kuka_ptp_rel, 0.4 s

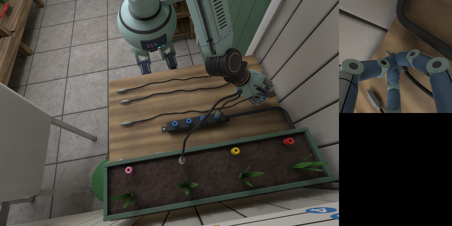R joints -14 36 94 73 36 50, 551 299 817, 23 67 -71, -4 -72 -70, 2, tips 0 -6 142, 11 2 144, -10 2 144. Torso joints 161. Base. Camera 747 -68 1353, -40 4 -92, 28 96 -8

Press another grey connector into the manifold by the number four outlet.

PTP_REL {A1 -2.70, A2 -9.51, A3 -6.86, A4 -41.24, A5 5.91, A6 38.99}
GRIP(1.2)
SET_thumb({thumb_x 0.0, thumb_y -4.7, thumb_z 4.3})
SET_index({index_x 4.6, index_y 2.9, index_z 5.5})
SET_middle({middle_x -4.4, middle_y 2.8, middle_z 5.6})
